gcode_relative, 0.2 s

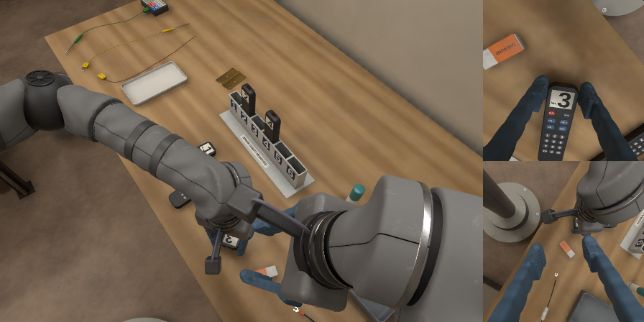R 462 -154 296, -8 44 -89, 85 50 17, 50. L 493 -44 34, 0 0 -100, -42 91 0, 40. Camera 354 -233 736, 37 38 -85, 70 -71 -2

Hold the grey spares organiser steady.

T2 G91 G1 X4.5 Y5.6 Z29.1 A-4.9 B-1.1 C3.4 S30.6
